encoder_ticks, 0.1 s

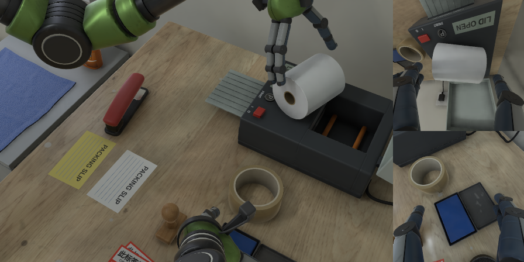R joints 18 10 108 59 -111 61, 579 -231 66, 56 26 -79, 40 -92 -2, 126, tips 0 -75 146, 12 74 147, -12 74 147. L joints -10 43 79 -4 -73 -134, 778 43 181, 21 -45 -87, 91 42 0, 126, tips 0 75 145, 12 -74 147, -12 -74 146. Torso joints 616. Camera 432 -534 748, 15 62 -77, 97 -24 0
2256,2161,3279,2719,789,2739,126,0,-75,146,12,74,147,-12,74,147,1930,2532,2952,2006,1213,522,126,0,75,145,12,-74,147,-12,-74,146,616

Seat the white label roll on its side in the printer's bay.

2256,2161,3279,2719,789,2739,126,0,-75,146,12,74,147,-12,74,147,1929,2529,2949,2005,1220,523,120,0,66,145,12,-66,147,-12,-65,146,616
